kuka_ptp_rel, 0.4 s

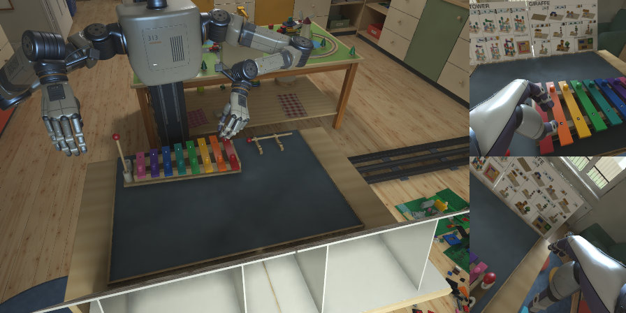R joints 68 62 -38 113 -113 96 -142, 536 -321 251, 0 0 -100, 100 0 0, 96, tips 15 -12 123, 21 106 124, 4 106 125, -13 107 122, -28 104 102. L joints 63 59 -72 132 45 -54 89, 473 85 108, 0 -57 -82, -100 3 -3, 24, tips 15 -27 125, 24 -66 125, 6 -66 125, -10 -40 66, -21 -39 59. Torso joints 597. Base. Camera 1250 -183 720, -69 28 -66, 38 93 0

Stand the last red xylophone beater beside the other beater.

L: PTP_REL {A1 2.85, A2 7.28, A3 -1.89, A4 0.62, A5 3.68, A6 -6.07, A7 -15.33}
L: GRIP(24.2)
